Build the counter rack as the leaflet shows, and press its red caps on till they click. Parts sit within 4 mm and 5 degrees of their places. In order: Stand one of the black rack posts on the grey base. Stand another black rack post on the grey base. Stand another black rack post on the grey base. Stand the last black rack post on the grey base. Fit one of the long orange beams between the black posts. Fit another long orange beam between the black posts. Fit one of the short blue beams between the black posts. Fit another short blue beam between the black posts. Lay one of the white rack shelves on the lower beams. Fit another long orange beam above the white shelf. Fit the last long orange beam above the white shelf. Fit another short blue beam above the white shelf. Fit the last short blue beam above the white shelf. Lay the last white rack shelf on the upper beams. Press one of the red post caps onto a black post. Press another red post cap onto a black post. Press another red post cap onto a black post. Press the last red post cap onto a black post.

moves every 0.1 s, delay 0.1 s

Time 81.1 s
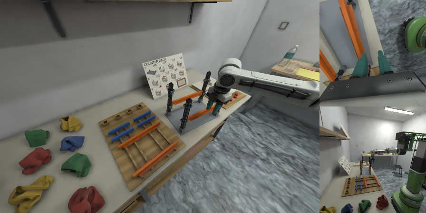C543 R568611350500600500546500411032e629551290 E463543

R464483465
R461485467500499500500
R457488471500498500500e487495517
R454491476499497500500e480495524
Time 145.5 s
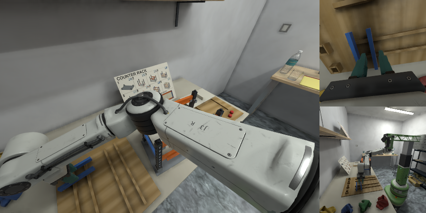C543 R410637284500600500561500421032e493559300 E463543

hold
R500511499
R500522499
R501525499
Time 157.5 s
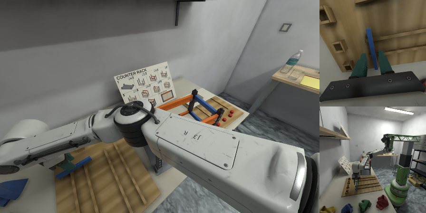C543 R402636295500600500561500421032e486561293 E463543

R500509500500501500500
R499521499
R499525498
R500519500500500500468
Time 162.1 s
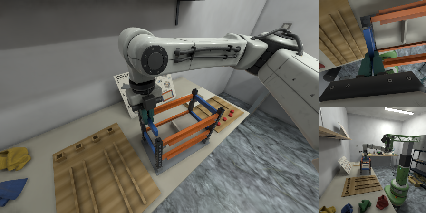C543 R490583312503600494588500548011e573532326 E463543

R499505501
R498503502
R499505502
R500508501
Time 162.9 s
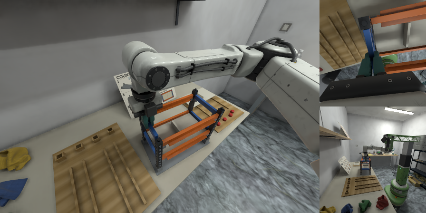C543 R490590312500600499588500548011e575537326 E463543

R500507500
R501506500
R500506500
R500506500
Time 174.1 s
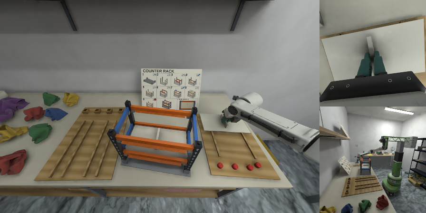C543 R604644361502595530600500493009e611569260 E500543

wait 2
R500497500
R500487500e505490500
R500472500
R498458499
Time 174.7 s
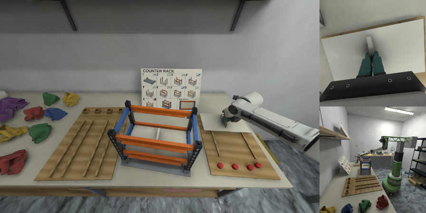C543 R604641361502595530600500493009e613565260 E500543

R493449498
R488445497
R483445497500501500500e508471501
R477447496e506471501
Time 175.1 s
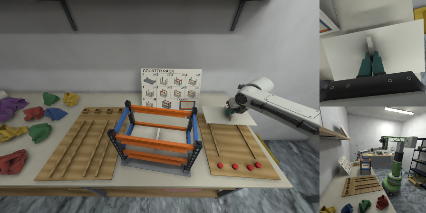C543 R601620361502595530600500493009e617555259 E500543

R474449495e503473503
R470452494e501475503
R467454493e498477506
R464457492e496478507
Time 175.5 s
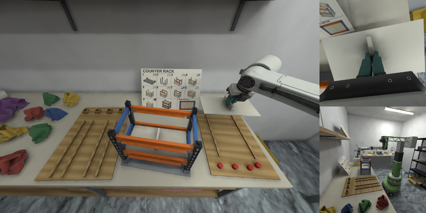C543 R589599358502595530600500492009e618544260 E500543

R462458491500501501500e494477509
R459461489
R458464488
R456469485
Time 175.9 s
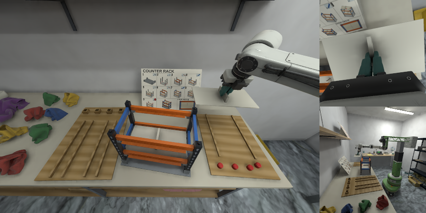C543 R572582354502595530600501491009e615536264 E500543

R454474482e489482510
R452481478500501501500e488484510
R452488475
R451495473499501501500
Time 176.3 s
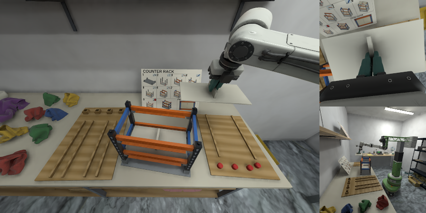C543 R553572346502595530599501490009e610530268 E500543

R451498473
R451502472500501501500e482496514
R451503473500501501500
R450502474500502501500
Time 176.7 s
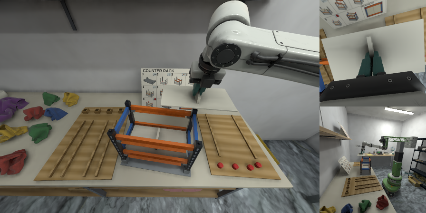C543 R532572335501595530599502488009e603528274 E500543

R449502474
R449502475500501501500
R450504476500502501500e466496518
R455506479500502501500
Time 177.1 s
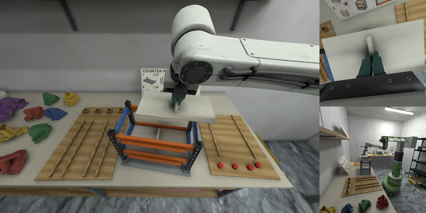C543 R510573324501595530599503486009e589528282 E500543

R462508482500501501500
R477512489
R490514495
R498510498
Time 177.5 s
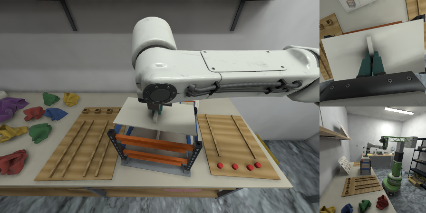C543 R497579318501596530599504484009e581530286 E500543

hold
hold
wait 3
R502498500
hold
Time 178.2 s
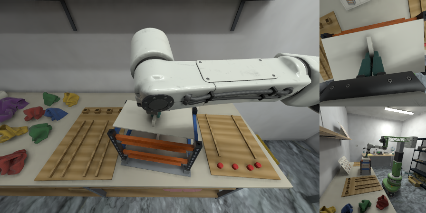C543 R497580318500596530599504484009e581531286 E500543

R501499500
hold
hold
R500501500
R500502500
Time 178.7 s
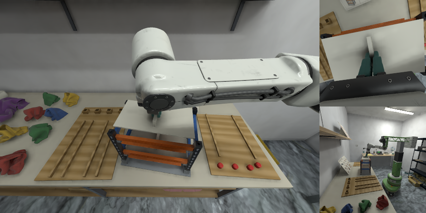C543 R497580318500596530599504484009e581531286 E500543

R500504500500501500500
R500505499
R502505499
R504503499
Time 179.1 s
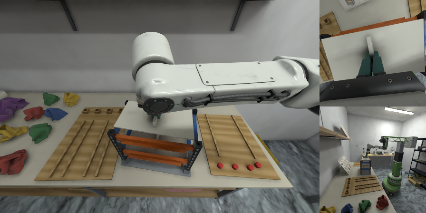C543 R497582318501596529599504483009e581532286 E500543

R503505499
R500509499
R499512500500500498500
R498513500500500496500
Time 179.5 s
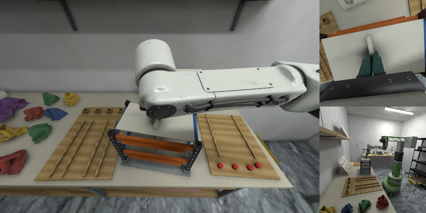C543 R498585318501596530599504484009e582534286 E500543

R498513500
R499512500500500499500e497502501
R500510500
R500508500
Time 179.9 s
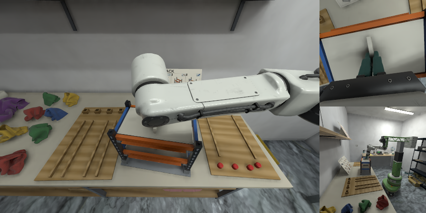C543 R497591318504595529599501484009e580536287 E500543

hold
hold
hold
R500500500500500500514
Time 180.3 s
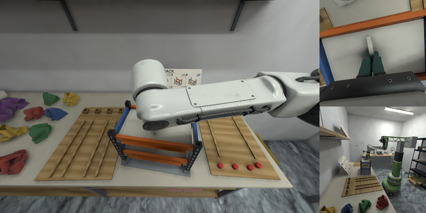C543 R497593318505595529599500484009e580537287 E500543

hold
hold
hold
hold
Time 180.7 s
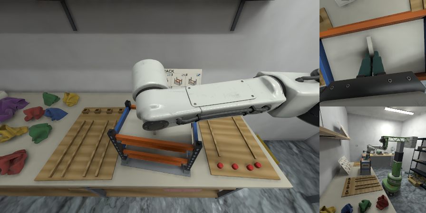C543 R497593318505595529599500484009e580537287 E500543

hold
R500500499
hold
R500498500
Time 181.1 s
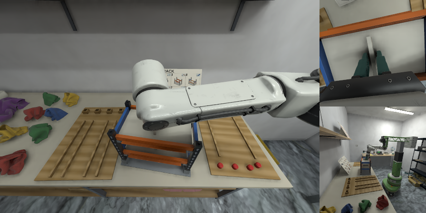C543 R497593318505595529599500484023e580537287 E500543

R500486500
R501474500500500500522
R506472499499500500500
R513477498498501500500
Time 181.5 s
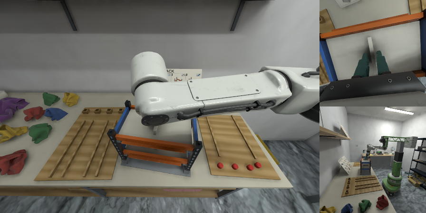C543 R498586318504595529599500484023e580532287 E500543

R528484496496503501500
R543491494495506501500
R552497492493507501500e544500478
R554500491493507501500e545499474
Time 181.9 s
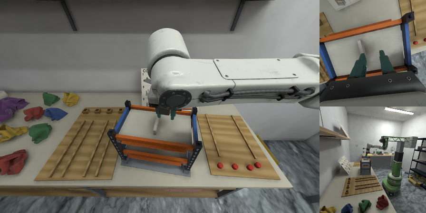C543 R514580315505597522597501477045e594531280 E500543

R555501490493507502500
R555503490493506502500
R553510490493506502500
R550518489494506502500
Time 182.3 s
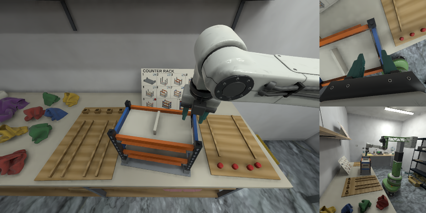C543 R535581312503599513595501469045e612534267 E500543

R545528488495505501500
R540536488495504501500e526520469
R534542488496503501500
R531545489497503501500
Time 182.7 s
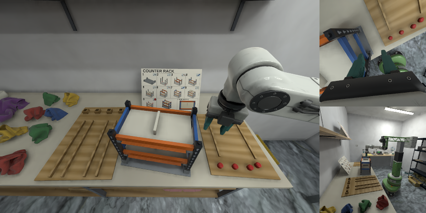C543 R553595307501600505592501462045e624544253 E500543

R526548489
R523549489499502500500
R521550488499502500500
R521550489498502500500e506525478
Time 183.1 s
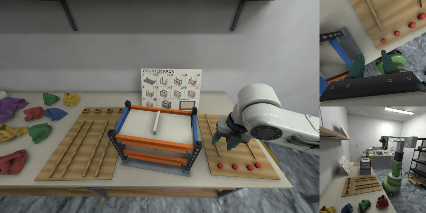C543 R564615302501600502591501459045e628557242 E500543

R520550490e504524479
R518548491499501501500e503522480
R514539492
R509528495
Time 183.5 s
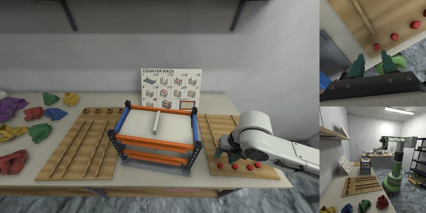C543 R572636297499600500590501457045e630566234 E500543

R504514498
R501504499
hold
hold
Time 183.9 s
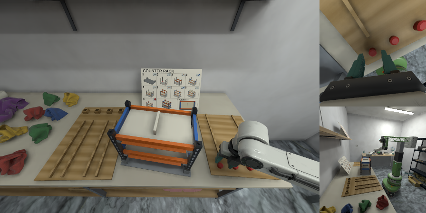C543 R574641297499600500590501457045e630568232 E500543

R499510500500501499500
R498520499
R498522499
R499516500
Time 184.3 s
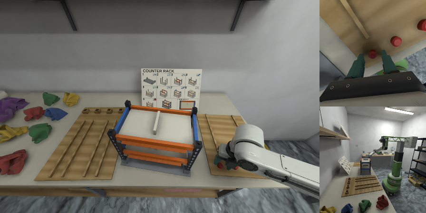C543 R573648296500600500590500456045e628571233 E500543

R500509500
hold
hold
R500499500500500500460
R500499500500500500460
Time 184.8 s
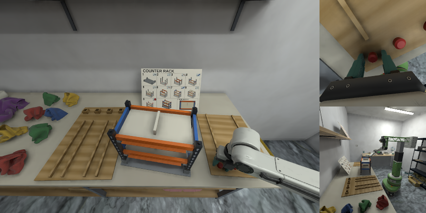C543 R573650296500600500590500456045e628572233 E500543

R500500500500500500460
R500500500500500500460
R500500500500500500466
hold
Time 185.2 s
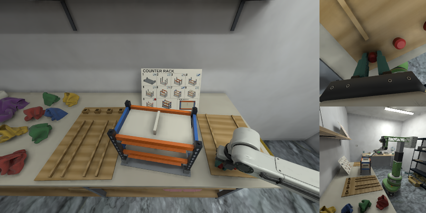C543 R573650296500600500590500456023e628572233 E500543

hold
hold
R500497500
R500487500
R500474500
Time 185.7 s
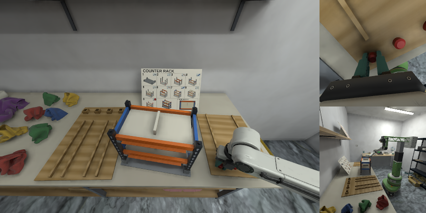C543 R573648296500600500590500456022e628571233 E500543

R498461500
R496452501
R493448503
R489448505499499500500
